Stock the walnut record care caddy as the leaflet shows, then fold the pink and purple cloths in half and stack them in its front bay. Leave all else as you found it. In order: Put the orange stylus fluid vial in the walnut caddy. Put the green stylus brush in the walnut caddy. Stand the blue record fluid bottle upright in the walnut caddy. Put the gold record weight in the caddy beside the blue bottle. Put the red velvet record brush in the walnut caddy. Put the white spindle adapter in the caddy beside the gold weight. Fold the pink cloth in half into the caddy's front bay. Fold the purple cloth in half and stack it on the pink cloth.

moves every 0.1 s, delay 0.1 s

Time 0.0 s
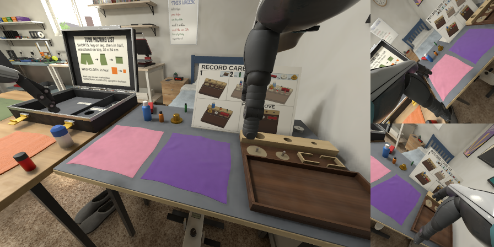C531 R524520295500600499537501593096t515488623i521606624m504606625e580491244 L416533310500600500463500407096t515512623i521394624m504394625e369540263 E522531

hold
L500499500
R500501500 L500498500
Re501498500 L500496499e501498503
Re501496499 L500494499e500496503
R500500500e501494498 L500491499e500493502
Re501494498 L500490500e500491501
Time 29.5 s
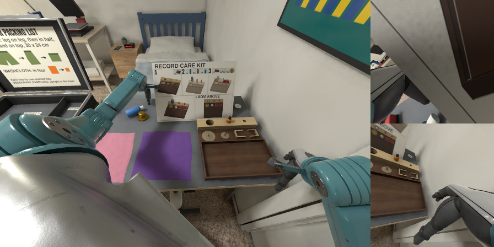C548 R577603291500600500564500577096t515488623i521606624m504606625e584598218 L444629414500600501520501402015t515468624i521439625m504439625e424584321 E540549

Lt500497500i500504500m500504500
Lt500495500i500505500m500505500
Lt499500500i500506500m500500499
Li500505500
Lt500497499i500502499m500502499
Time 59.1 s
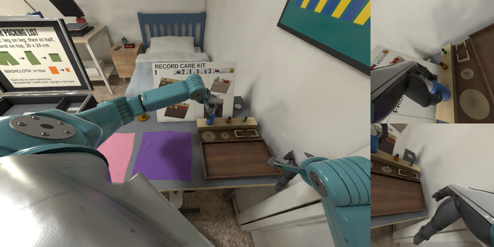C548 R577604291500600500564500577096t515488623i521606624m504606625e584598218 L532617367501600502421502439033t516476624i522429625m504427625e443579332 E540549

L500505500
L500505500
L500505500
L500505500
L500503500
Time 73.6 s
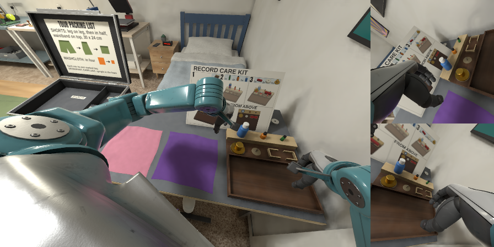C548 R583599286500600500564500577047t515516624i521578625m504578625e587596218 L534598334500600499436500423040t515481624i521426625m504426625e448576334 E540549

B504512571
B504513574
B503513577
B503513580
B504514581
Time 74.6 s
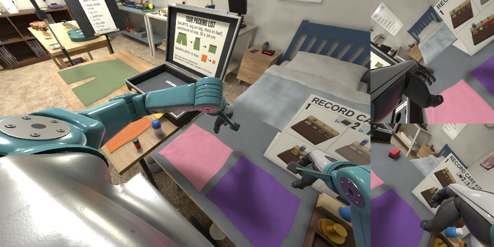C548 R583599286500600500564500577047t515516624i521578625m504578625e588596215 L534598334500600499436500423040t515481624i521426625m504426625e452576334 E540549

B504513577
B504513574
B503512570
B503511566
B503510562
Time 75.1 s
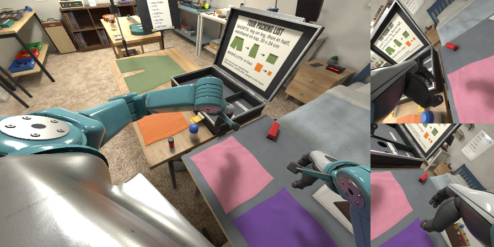C548 R583599286500600500564500577047t515516624i521578625m504578625e588596215 L534598334500600499436500423040t515481624i521426625m504426625e452576334 E540549

B503509557
B503509551
B503508545
B502507539
B502505533
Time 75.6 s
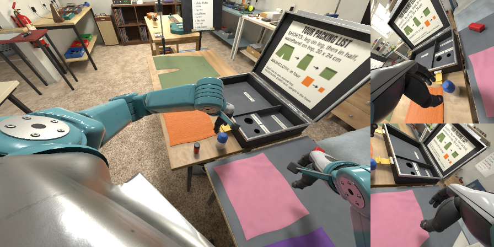C548 R583599286500600500564500577047t515516624i521578625m504578625e588596217 L534598334500600499436500423040t515481624i521426625m504426625e450576334 E540549

B501504527
B501503519
B501502512
hold
hold
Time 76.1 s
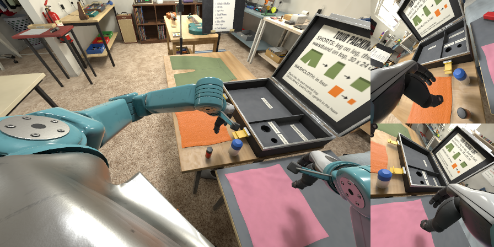C548 R583599286500600500564500577047t515516624i521578625m504578625e588596215 L534598334500600499436500423040t515481624i521426625m504426625e452576334 E540549

hold
hold
hold
E495500
E478500
E451500
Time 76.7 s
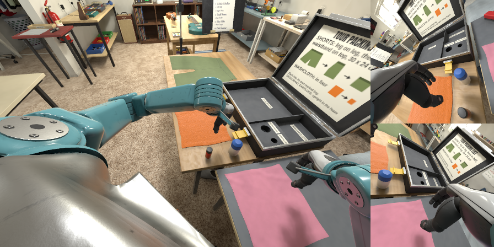C548 R582599287500600500563500578047t515516624i521578625m504578625e588596216 L533598334500600499437500423040t515481624i521426625m504426625e451576334 E539549

E419500
E390500
E367500
E352500
E344500
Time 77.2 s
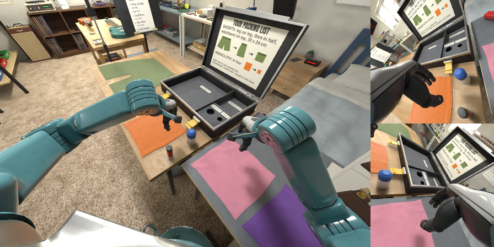C548 R543599321500600500516500599047t515516624i521578625m504578625e583596262 L477598336501600500484500401040t515481624i521426625m504426625e406576295 E509549

E346500
E357500
E376500
E402500
E434500
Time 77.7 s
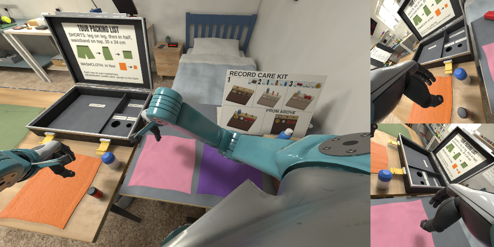C548 R466599324500600500441500581047t515516624i521578625m504578625e536596312 L408598288501600500559500419040t515481624i521426625m504426625e388576209 E464549

hold
hold
hold
hold
hold
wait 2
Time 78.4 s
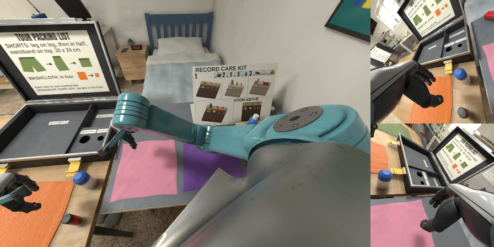C548 R451599317500600500428500569047t515516624i521578625m504578625e522596317 L400598272501600500572500430040t515481624i521426625m504426625e393576190 E454549

R499503509502496500500
R498507519505490499500
R497512530508484499500
R495515539511479499500
R494517546512476499500
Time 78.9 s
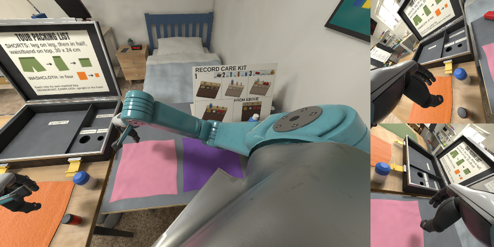C548 R450602326501600509417495556048t515516624i521578625m504578625e527595321 L400598272501600500572500430040t515481624i521426625m504426625e393576190 E454549

R494518550513474499500
R495519551514473499500
R495520551514473499500
R495520551513473499500
R495520552513473499500
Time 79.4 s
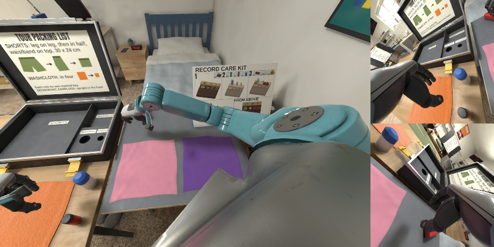C548 R446612353494595531401491510048t515516624i521578625m504578625e541588330 L400598272501600500572500430040t515481624i521426625m504426625e393576190 E454549

R495520552514473499500
R495519551514473499500
R496517548513475499500
R496515543511478500500
R497512532509483500500
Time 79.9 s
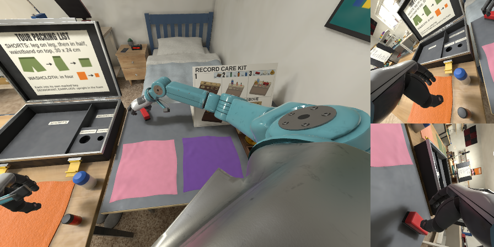C548 R443621380478586546408496462048t515516624i521578625m504578625e539579337 L400598272501600500572500430040t515481624i521426625m504426625e393576190 E454549

R498508521507489499500
R499504511504494499500
hold
hold
hold
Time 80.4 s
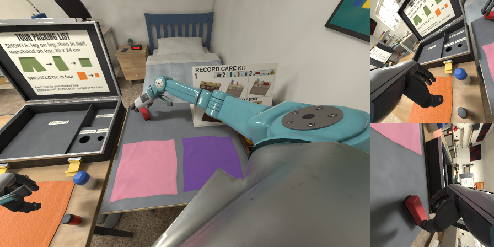C548 R442624388471583548414500449048t515516624i521578625m504578625e531576337 L400598272501600500572500430040t515481624i521426625m504426625e393576190 E454549

R500509498500501500500t500504500i500495500m500496500
R500517498i500497500m500498500
R500520497500501500500t500501500i500499500m500498500
R500516498t499500500i500499500m500499500
R500510499t500507499i500495499m500497499
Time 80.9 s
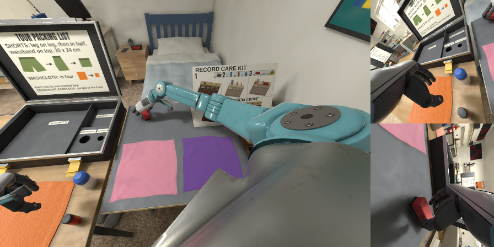C548 R442631387472583549413500450042t515518624i521576625m504576625e531579336 L400598272501600500572500430040t515481624i521426625m504426625e393576190 E454549

Rt500501500i500498500m500498500
Rt500503500i500498500
Rt501508499i500495500m500497500
Rt501515497i500491498m500494498
Rt501518495i500488497m500493498
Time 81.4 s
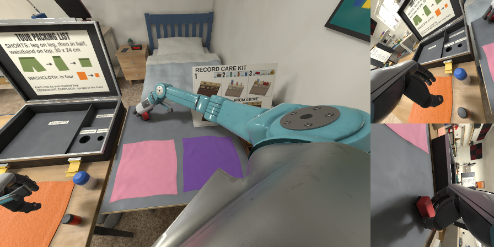C548 R442632387472583549413500450031t516525624i521570625m504572625e530579335 L400598272501600500572500430040t515481624i521426625m504426625e393576190 E454549

Rt501515496i500489497m500494499
Rt501515496i499488497m500494499
hold
hold
Rt501516496
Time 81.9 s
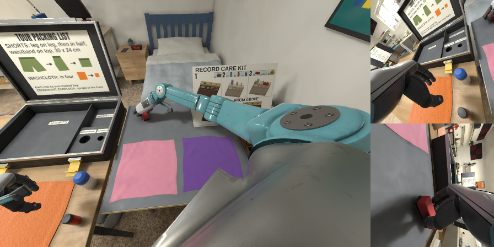C548 R442632387472583549413500450027t515527623i521569625m504569625e530579335 L400598272501600500572500430040t515481624i521426625m504426625e393576190 E454549

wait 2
R500489498500503500500
R500478493500507500500
R501470478500510500500
R503470462500513500500
R504476448500515500500
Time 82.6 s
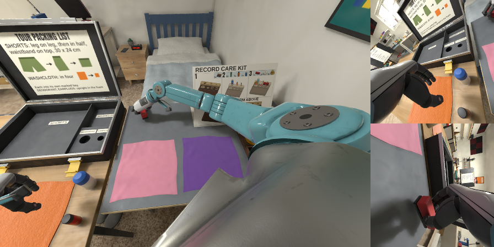C548 R443625383476583551409500458027t515527624i521569625m504569625e536579337 L400598272501600500572500430040t515481624i521426625m504426625e393576190 E454549

R505485440499516501500
R511488440500516501500
R521489446500516501500e514522483
R537490463500517501500e524515486
R550490481499517500500
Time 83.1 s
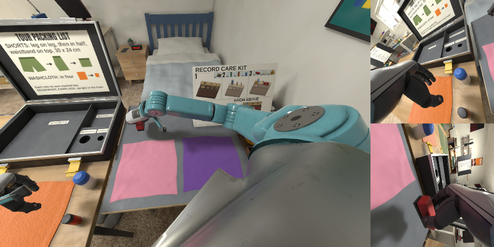C548 R449616354491582556401500484027t515527624i521569625m504569625e547586332 L400598272501600500572500430040t515481624i521426625m504426625e393576190 E454549

R557491499499516500500
R559493512500516499500
R560494521500517499500
R559493524499517499500
R560493524499517499500
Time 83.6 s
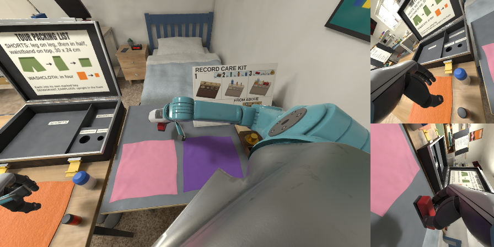C548 R482611355509582556402499517027t515527624i521569625m504569625e575578329 L400598272501600500572500430040t515481624i521426625m504426625e393576190 E454549

R558494523500516499500
R549495518501514500500
R539495513500511500500
R534496510500509499500
R534496509500509499500e499413512
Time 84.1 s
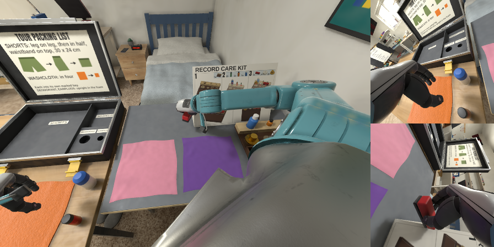C548 R506608364522583552408499540027t515527624i521569625m504569625e590557329 L400598272501600500572500430040t515481624i521426625m504426625e393576190 E454549

R536496508500510500500e490409509
R540495508500511500500
R547494507499513500500
R555493506499515500500
R561493503500516500500
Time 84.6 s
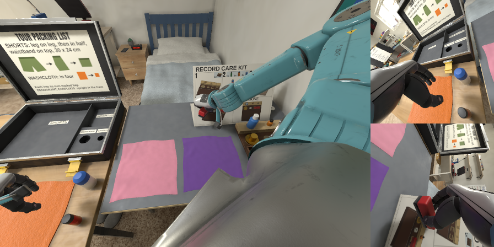C548 R527606368531583547417500556027t515527624i521569625m504569625e588518330 L400598272501600500572500430040t515481624i521426625m504426625e393576190 E454549

R563493500500516500500
R563493497500517499500
R562493494500517499500
R562493490500517499500e504477476
R562493487499517500500e504479475
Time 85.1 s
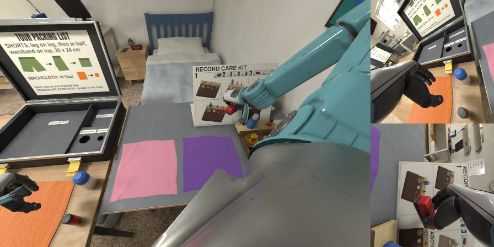C548 R560602367544583536437499578027t515527624i521569625m504569625e591500317 L400598272501600500572500430040t515481624i521426625m504426625e393576190 E454549

R561493485499517500500e505483474
R560494484500516499500e505486475
R560494482500516499500
R561493482500517499500e503489478
R561495482500517500500e502492483
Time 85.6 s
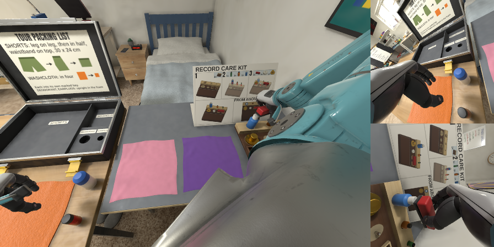C548 R593598359552583521463500593027t515527624i521569625m504569625e594491303 L400598272501600500572500430040t515481624i521426625m504426625e393576190 E454549

R561500482500517500500
R556512483499515499500
R546530486499510499500
R531544491500505500500
R515551496
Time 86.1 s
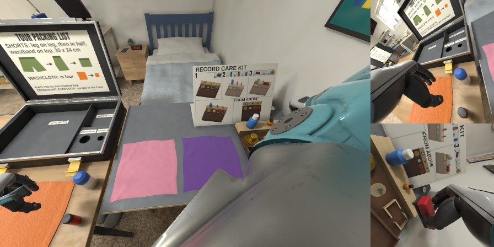C548 R623603349556583506489500599027t515527624i521569625m504569625e600495297 L400598272501600500572500430040t515481624i521426625m504426625e393576190 E454549

R504548499e512541524
R499536500
R498522500
R499509500
hold
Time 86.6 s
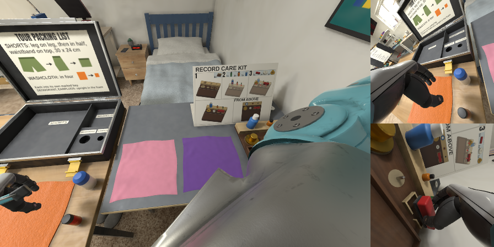C548 R627624348556583506491500600027t515527624i521569625m504569625e606513306 L400598272501600500572500430040t515481624i521426625m504426625e393576190 E454549

hold
R499500500
R499501501500499499500
R500502501499497499500
R500504501
R500504500500499499500
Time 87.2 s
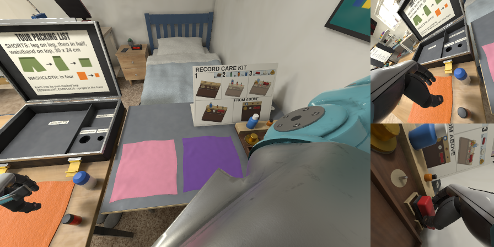C548 R627625348556582506489500599027t515527624i521569625m504569625e606514307 L400598272501600500572500430040t515481624i521426625m504426625e393576190 E454549

R500504500
R500505500
R500506500
R500500500
R501498501
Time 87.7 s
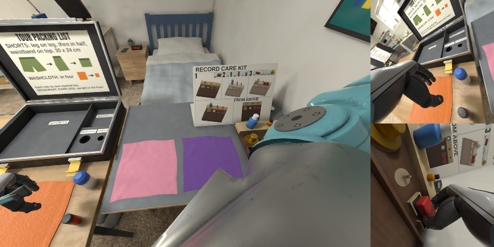C548 R627627348557582507488500599027t515526624i520568624m504569624e606516308 L400598272501600500572500430040t515481624i521426625m504426625e393576190 E454549

hold
hold
R500500500
hold
hold
R501497500500500501500
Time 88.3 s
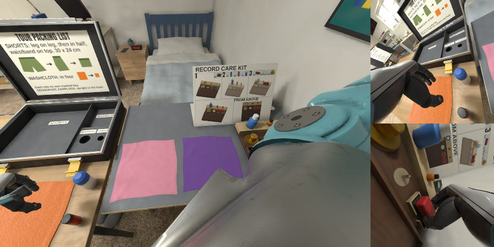C548 R627627348557582507488500599027t515527624i520568624m504569625e606516308 L400598272501600500572500430040t515481624i521426625m504426625e393576190 E454549

R501492500t503517495i500490498m500494498
R501492500
R500496500
hold
hold
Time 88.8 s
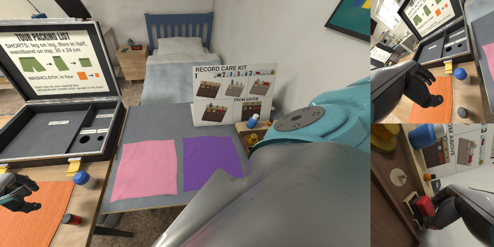C548 R627624348556582507488500599027t516527624i521569625m504569625e606514306 L400598272501600500572500430040t515481624i521426625m504426625e393576190 E454549

hold
R500500500500501500500
R499501499500503501500
R499502499500505501500
R499504499
R500505500
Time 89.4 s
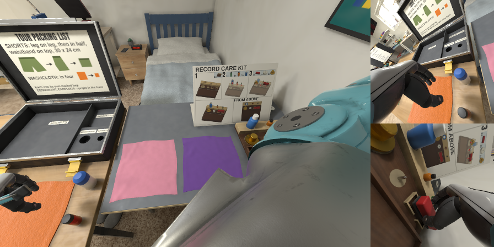C548 R627625348556583505492500600027t516527624i521569625m504569625e606514306 L400598272501600500572500430040t515481624i521426625m504426625e393576190 E454549

R500505501
R500505500t501516495
R500506500
R500500500
R500499500
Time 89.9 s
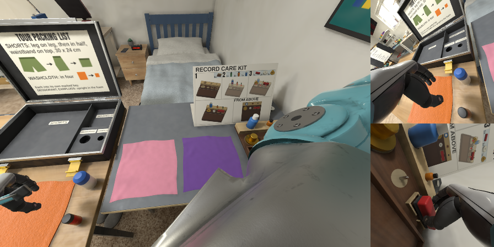C548 R627626348556583504493500600027t515527623i521569625m504569625e606515308 L400598272501600500572500430040t515481624i521426625m504426625e394576190 E454549

hold
hold
hold
hold
R500495500499500500500
R499491501
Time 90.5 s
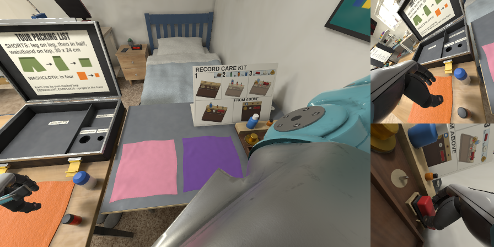C548 R627626348556583504493500600027t515527623i521569625m504569625e606515307 L400598272501600500572500430040t515481624i521426625m504426625e393576190 E454549

R499492501
hold
hold
hold
R501501499500499500500
R501502499500498500500
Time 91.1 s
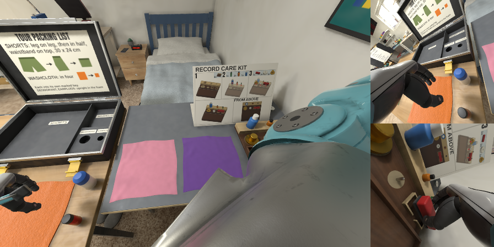C548 R627624348556583503493501600027t515527623i521569625m504569625e606513306 L400598272501600500572500430040t515481624i521426625m504426625e393576190 E454549

R500503499499498500500
R500504500
R500504500
R500505500
R500505500
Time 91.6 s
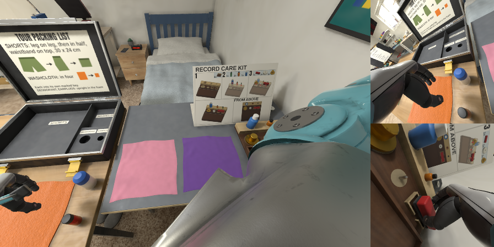C548 R627626348556583504490502600027t515527623i521569625m504569625e606514307 L400598272501600500572500430040t515481624i521426625m504426625e393576190 E454549

R500504500
R500500500
hold
hold
hold
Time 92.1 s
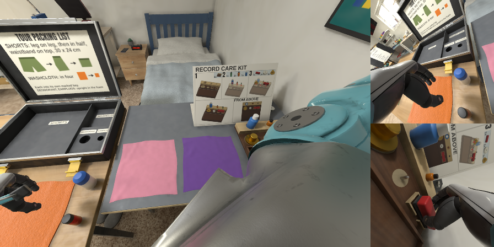C548 R627626348556583504490502600027t515527623i521569625m504569625e606515307 L400598272501600500572500430040t515481624i521426625m504426625e393576190 E454549

hold
hold
R500495499
R499491499501499500500
R499493500
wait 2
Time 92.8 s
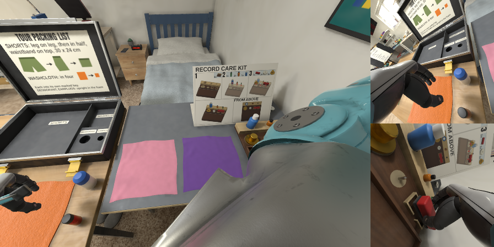C548 R627624348556583505489501599027t516527623i521569625m504569625e606513306 L400598272501600500572500430040t515481624i521426625m504426625e393576190 E454549

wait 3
R500501500
R500503500500499500500
R500505500
R500505500
R499505500
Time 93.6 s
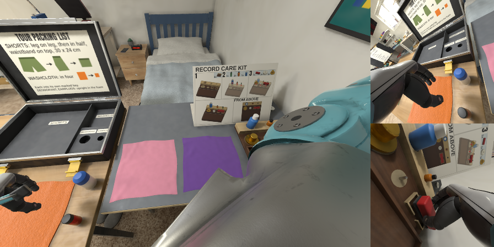C548 R627625348556583506489501599027t516527623i521569625m504569625e606514306 L400598272501600500572500430040t515481624i521426625m504426625e393576190 E454549

R499506500
R500506500
R500505500
R500505500
R500505500
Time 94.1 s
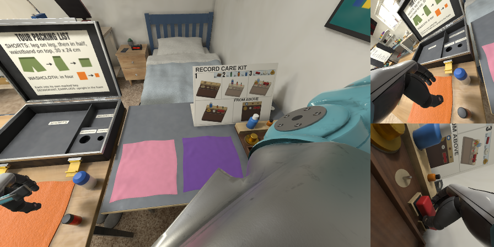C548 R627628348556583506489501599027t515527623i521569625m504569624e607517308 L400598272501600500572500430040t515481624i521426625m504426625e393576190 E454549

R500500500
hold
hold
hold
hold
hold
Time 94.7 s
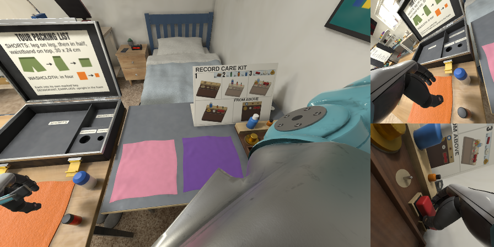C548 R627628348556583506489501599027t515527623i521569625m504569624e607517308 L400598272501600500572500430040t515481624i521426625m504426625e393576190 E454549

R501495500
R501491500
R500493500
Rt501516496i500489497
hold
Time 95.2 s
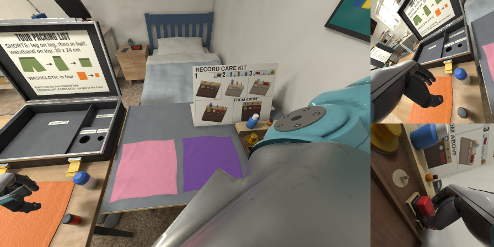C548 R627626348556583506489501599027t515527623i521569625m504569625e606514306 L400598272501600500572500430040t515481624i521426625m504426625e393576190 E454549

hold
R500499500500500502500
R501499500499500504500
hold
hold
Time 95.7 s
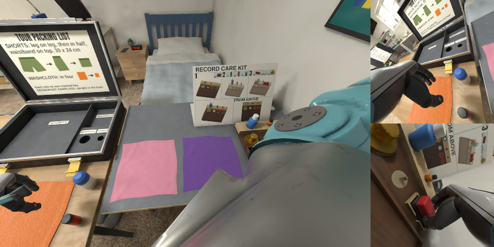C548 R627625348553585505489502599027t515527624i521568625m504569625e607514305 L400598272501600500572500430040t515481624i521426625m504426625e393576190 E454549

hold
hold
R500500500500500501500
R499500500500501501500
R499502500
R499504500
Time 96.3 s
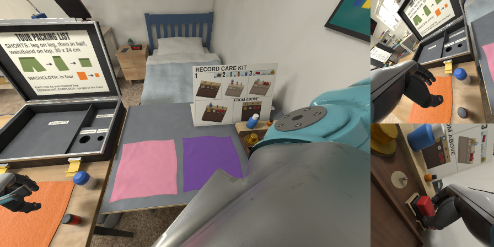C548 R627626348552585504489501599027t515527624i521568625m504569625e607514305 L400598272501600500572500430040t515481624i521426625m504426625e393576190 E454549

R500505500
R500506500
R500506500
R500505500
hold
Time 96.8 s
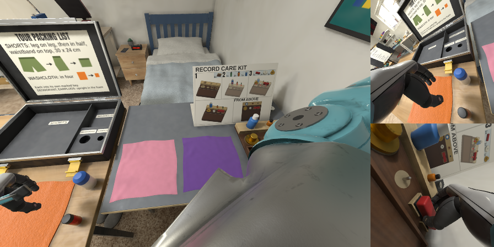C548 R627628348552585504489501599027t515527624i521568625m504569625e607516306 L400598272501600500572500430040t515481624i521426625m504426625e393576190 E454549

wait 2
Rt501508498i500495499m500497499
Rt499500500i500499500m500499500
Rt500499500i500501500m500501500
Rt500499500i500502500m500502500
Rt500499500i500503500m500503500
Rt500498500i500503500m500503500
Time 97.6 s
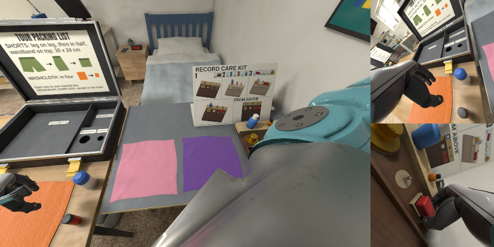C548 R627629348552585504489501599031t515524624i521570625m504570625e607517307 L400598272501600500572500430040t515481624i521426625m504426625e393576190 E454549

Ri500501500m500502500
Rt500497500i500501500
hold
Ri500501500m500501500
R500501500t500498500
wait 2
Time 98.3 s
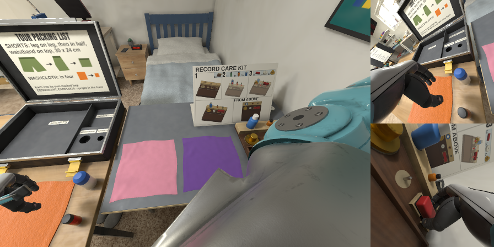C548 R627629348552585504489501599038t515521624i521573625m504574625e607517307 L400598272501600500572500430040t515481624i521426625m504426625e393576190 E454549

R500489501500501502500t500496500i500504500m500503500
R501477503500503505500t500493500i500507500m500507500
R502468513501505508500
R503467526501506510500
R504478542501507512500
